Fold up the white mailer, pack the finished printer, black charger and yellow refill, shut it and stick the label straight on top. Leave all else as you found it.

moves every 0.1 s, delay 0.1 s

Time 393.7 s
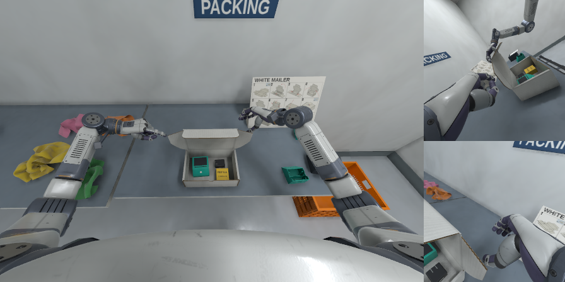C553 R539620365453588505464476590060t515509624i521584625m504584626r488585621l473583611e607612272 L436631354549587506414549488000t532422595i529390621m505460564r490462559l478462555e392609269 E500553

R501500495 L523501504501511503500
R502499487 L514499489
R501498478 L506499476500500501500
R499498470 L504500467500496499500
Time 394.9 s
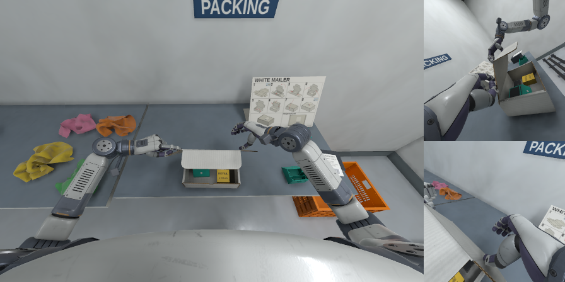C553 R527620342453588505464476590059t515510624i521584625m504584626r488585621l473583611e607618260 L455632331551584518421554472000t532422595i529390622m505460564r490462559l478463554e393618240 E500553

hold
Rt501498500 Lt501501499i499500500
hold
hold
hold
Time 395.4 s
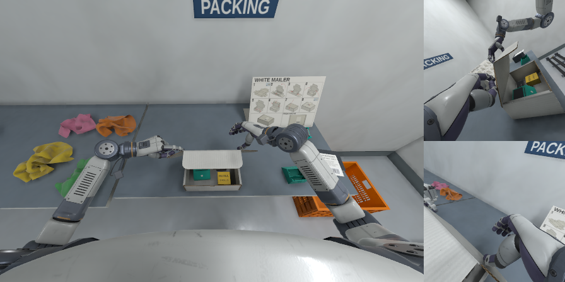C553 R526620342453588505464476590059t515510624i521584625m504584626r488585621l473583611e606618260 L456633331551584519421554471000t533422593i529390622m505460564r490462559l478463554e393618240 E500553

Rt501498500 L500499499t501500501
hold
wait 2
R500499514 L495499511500504500500
R499498528 L489499523499508501500
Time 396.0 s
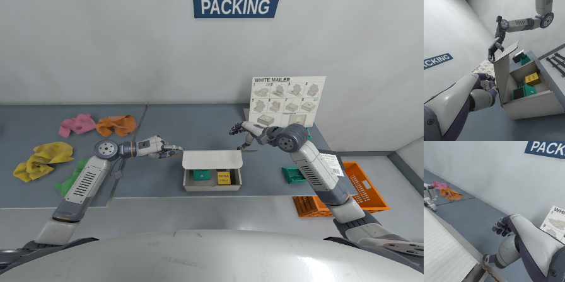C553 R526620342453588505464476590060t515510624i521584625m504584626r488585621l473583611e606618262 L456632331551584518421554472000t533422594i529390622m505460564r490462559l478463554e393618242 E500553

R499496538500499500500t500498500 L485499531499510502500
R498492538t500499500 L483500531499510503500
R496480529t499501500 L482498529500510503500
R493470518 L481497526500510504500t499500500
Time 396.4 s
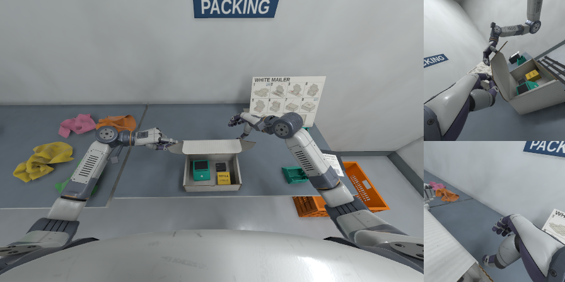C553 R525616358453588504463476590061t516508624i521584625m504584626r488585621l473583611e601615274 L448632343550586509416551484000t533422594i529390622m505460564r490462559l478463554e393614259 E500553

R487466510 L480497524500509504500
R482468504 L481498522499508504500
R474474496 L488499514
R469482489 L496500505500502501500
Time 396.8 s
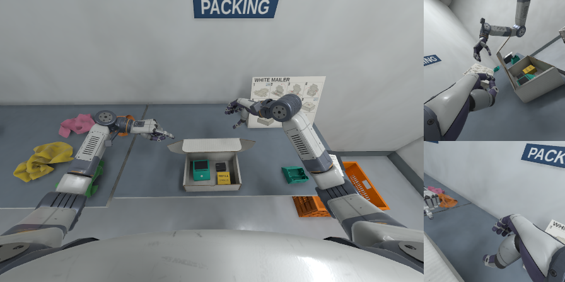C553 R517603360453588504463476590060t515509624i521584625m504584626r488585621l473583611e596612284 L441631352547588503412547493000t532422594i529390622m505460564r490462559l478463554e395609272 E500553

R468490484
R472494483
R483498489
hold
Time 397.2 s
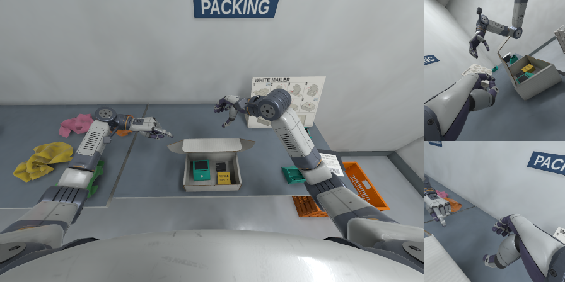C553 R507600354453588504463476590060t515509624i521584625m504584626r488585621l473583611e589613287 L441631352547588503412547494000t532422594i529390622m505460564r490462559l478463554e395609273 E500553

hold
hold
hold
R498500491
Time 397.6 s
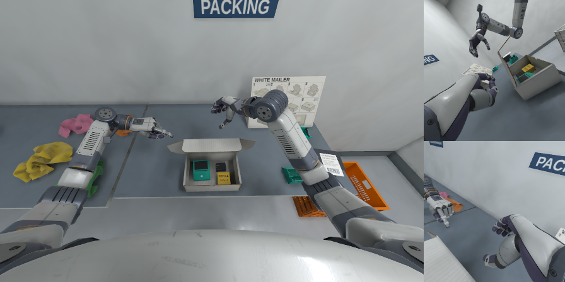C553 R506600354453588504463476590060t515509624i521584625m504584626r488585621l473583611e589613287 L441631352547588503412547494000t532422594i529390622m505460564r490462559l478463554e395609273 E500553

R496501482
R495503477
R496505478 L500500498
R497508484 L501500493
